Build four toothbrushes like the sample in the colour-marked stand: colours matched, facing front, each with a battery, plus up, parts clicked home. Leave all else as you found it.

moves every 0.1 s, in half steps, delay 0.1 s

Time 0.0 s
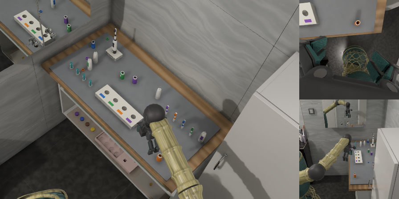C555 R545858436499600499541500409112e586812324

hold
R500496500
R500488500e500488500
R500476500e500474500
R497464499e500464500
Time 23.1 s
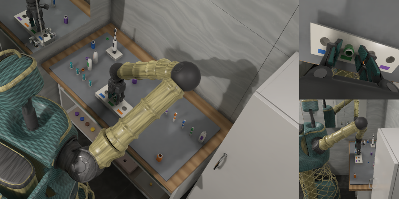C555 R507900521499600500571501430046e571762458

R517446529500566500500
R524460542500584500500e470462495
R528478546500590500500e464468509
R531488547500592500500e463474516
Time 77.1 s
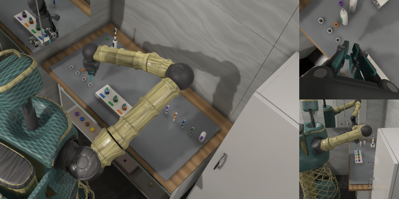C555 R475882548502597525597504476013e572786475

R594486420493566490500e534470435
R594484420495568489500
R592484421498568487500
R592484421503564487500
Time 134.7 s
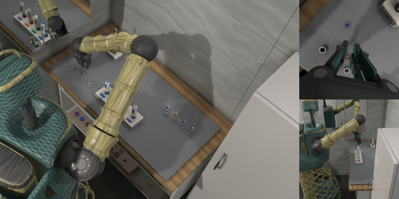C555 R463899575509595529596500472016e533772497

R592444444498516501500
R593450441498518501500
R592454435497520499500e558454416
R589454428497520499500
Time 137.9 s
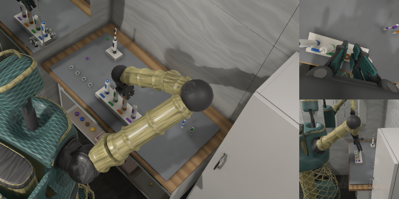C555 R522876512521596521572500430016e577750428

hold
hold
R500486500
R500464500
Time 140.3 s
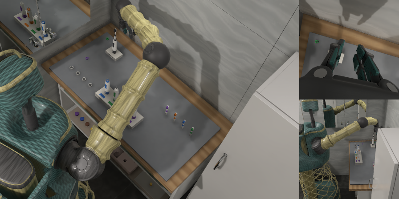C555 R517869617520596520572500431036e545777493

R411530581e406552571
R417542579
R426560570
R436582560
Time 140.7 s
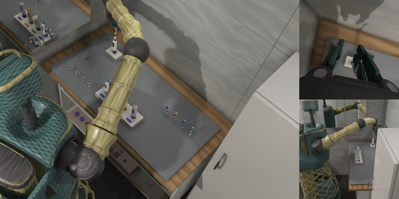C555 R499876634520596520572500431036e525789509

R453596544
R469600527
R485586514
R494562505
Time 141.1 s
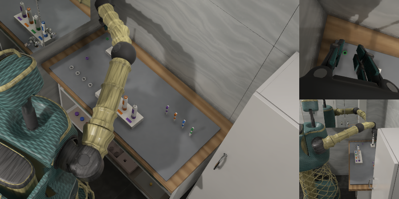C555 R490896642520596521572500431036e512808518

R496536502
R499514498
hold
R502500499500502500500
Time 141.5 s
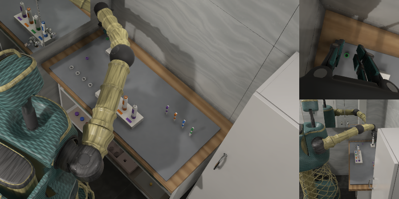C555 R489903643520596521572500431036e510814520

hold
hold
R497516499
R496532497
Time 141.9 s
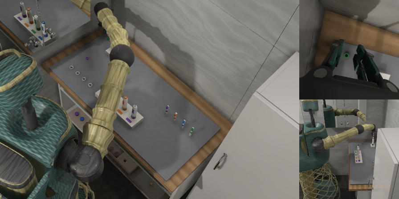C555 R490903643521596521572500430036e510814520

R497534499
R498524501e490508503
R499512498e494500501
hold
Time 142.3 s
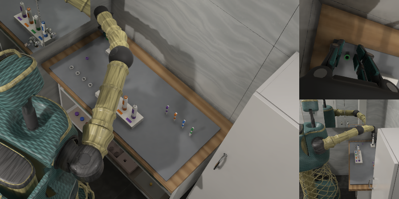C555 R489910643521596521571500430036e509817520

R500500500
hold
R500500500500500500464
hold
hold
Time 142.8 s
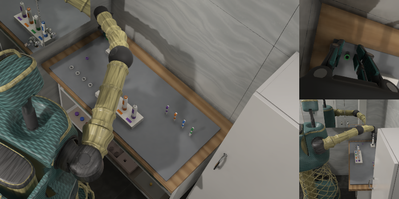C555 R489910643521596521571500430036e509817520

hold
R500496500
R500474500
R501448497
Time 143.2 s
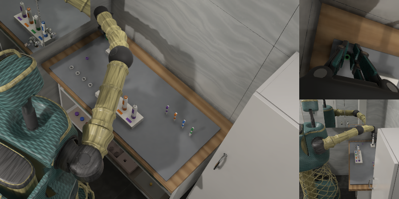C555 R489909643520596521571500430016e509816520

R507414492
R515392486
R527384473
R540392459
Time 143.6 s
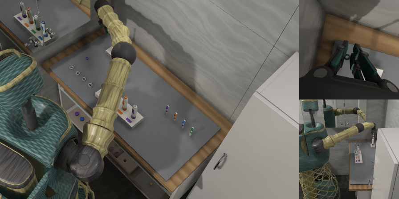C555 R491893641521595521572500430016e513806517

R555406445e567408447
R566424432e575414441
R577444422e585424434
R583462417e589436428
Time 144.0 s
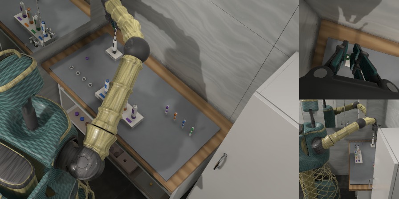C555 R504871628521595522572500430016e532782503

R585478411e587446424
R582486406e585452420
R574488399e581454418
R562490394e574454412
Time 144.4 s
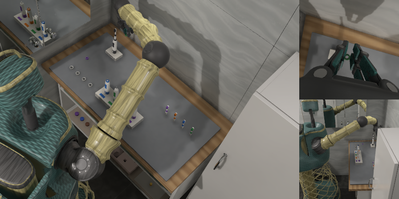C555 R520866611521595522572501430016e546773490

R547490386
R530490379
R510488376
R492490376498500501500
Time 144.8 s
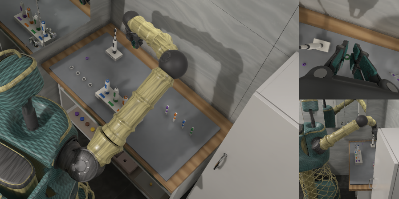C555 R530864586521595522572501430016e561763470

R475492378e521454422
R462492382
R452490385
R448492385
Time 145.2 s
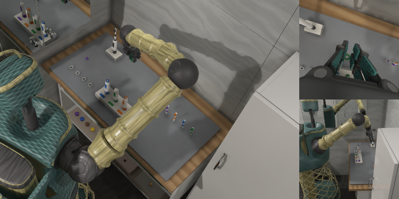C555 R526861560521595522572501430016e566752452

R446498386
R446504391
R452520401
R460534417
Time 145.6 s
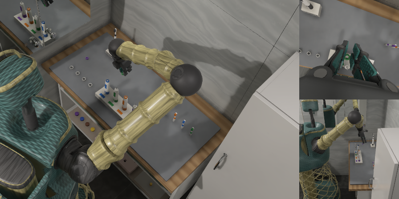C555 R513861533521595522572501430016e566744438

R476542454
R490540485
R497526499
R500510500
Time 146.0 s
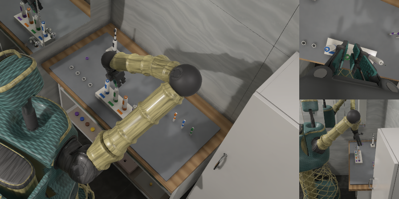C555 R509868524521595521571500430016e565744440

hold
hold
R501506502e496498505
R501514502e496500509
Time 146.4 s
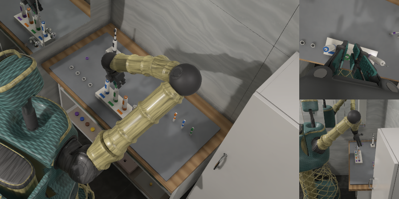C555 R509870524521596521571500430016e566745441

R500520500
R500524500
R500520500
R500514500
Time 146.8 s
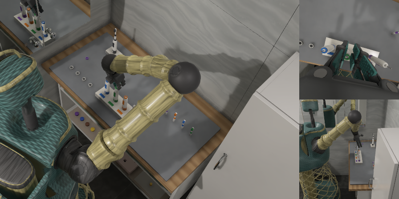C555 R510874524521596521571500430016e565746444

R498510501
R498508501
hold
hold
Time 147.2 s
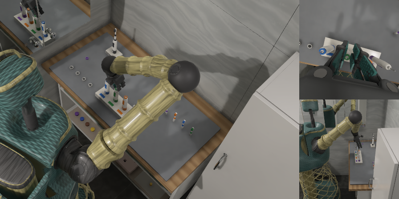C555 R510876524521596521571500430016e565746445

R500502500500498500520
hold
hold
hold
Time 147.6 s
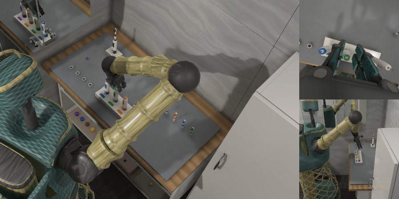C555 R510876524520596521572500431037e565747445

R499488498
R499464498
R490440512500496500500
R477422534500484500500
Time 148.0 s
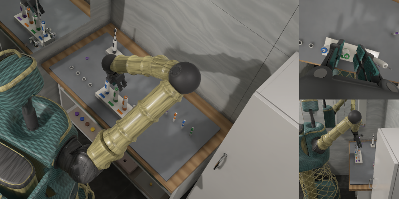C555 R509871524520596521572500431036e565745443

R459440561501474502500
R445480585501470502500
R436518598501468502500
R433536602504464503500
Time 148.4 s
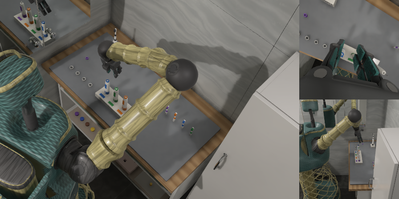C555 R500862539515596525584501446036e562745446

R435544596505460502500
R437550593507460501500
R437552593507460501500
R436554594509458500500
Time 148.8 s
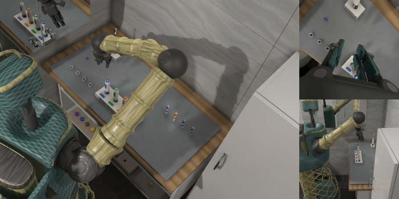C555 R486872560506595531596503472036e557755466

R437554593509460500500
R437552593511462499500
R437554593511462499500
R438558590511464499500
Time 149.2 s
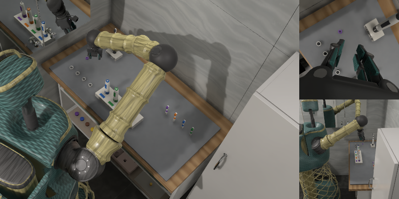C555 R472883580497593536600503502036e550768484

R445562585513468498500
R452566574511474499500e458562558
R464562552508482498500e466550542
R480550526506488499500
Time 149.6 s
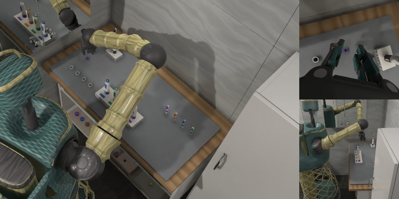C555 R461897598489591540597501524036e542783498

R493532508
R501514502
R500504500502500499500
R499502498
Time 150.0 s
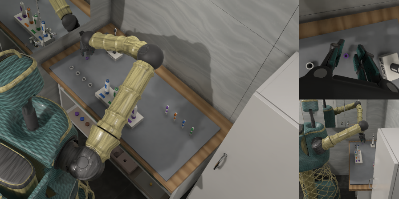C555 R459902600488590542596500527036e540789502

hold
R500508500
R499524498
R499532498
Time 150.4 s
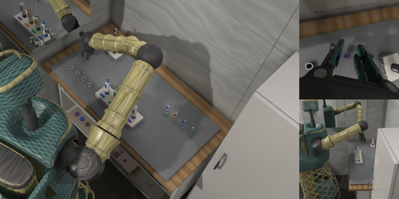C555 R459904600488590542596500527036e539789502

R499530498
R500518500
hold
R500500500
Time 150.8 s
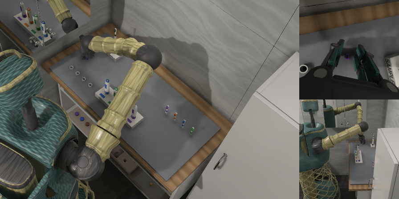C555 R459909600488590542596500527036e539792504

hold
hold
R500500500500500500464
hold
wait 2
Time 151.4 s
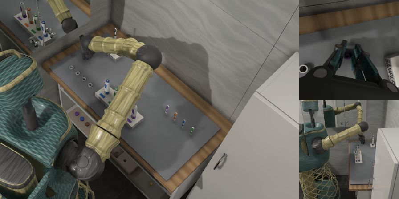C555 R459909599488590542596500527016e539792504

hold
hold
R501486497498502501500
R505464493498506501500
R523446475496514502500
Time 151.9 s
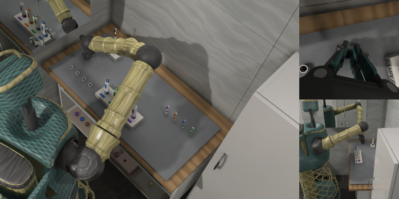C555 R459908599488590542596500527016e539792504

R547438447490526503500
R565440426488534504500
R575448414486540503500
R579456412486546503500
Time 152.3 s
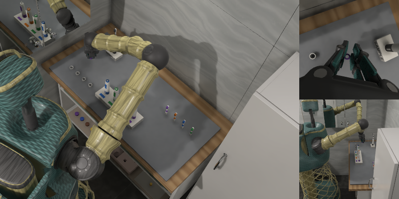C555 R469896589494592539600503509016e546780494

R579460412485550501500e532436436
R578462411487552500500e525436435
R576462407488554499500e524438434
R578462406490556498500e521442431
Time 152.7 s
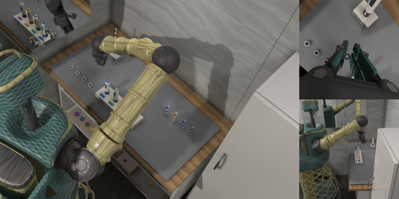C555 R486887570504595531596504473016e554766480

R575462405491556496500
R571462403493558495500
R570460404495558494500
R569462402496558493500
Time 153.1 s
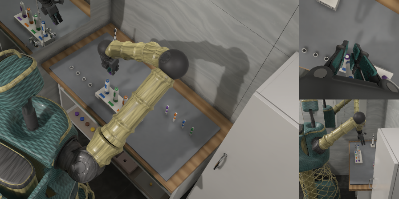C555 R504877547519596520573500432016e559751459

R568462400500556491500
R564462397501554488500e495444420
R562460397501552488500e492446419
R562462397503550489500e495452415
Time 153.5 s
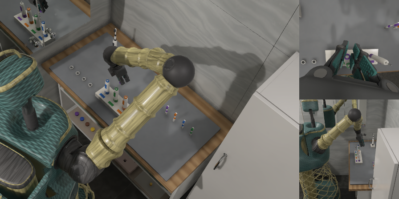C555 R516870528530595512545497411016e559742446

R563466396503546489500
R561480399503542489500
R555500409503536489500
R539520435502524490500
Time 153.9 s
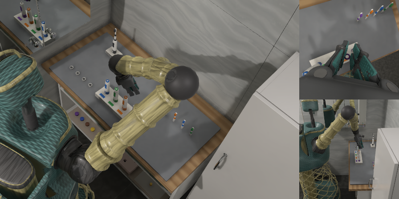C555 R530863506539592504512499401016e560734427

R518534469500512496500
R504532494499504498500
hold
R500502500
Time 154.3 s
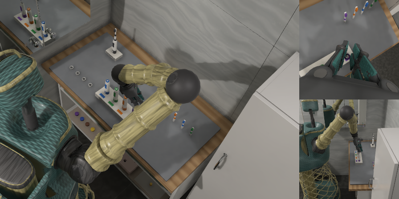C555 R535869497543590500500500400016e560733425

hold
R500500500
R500504500
R500510500
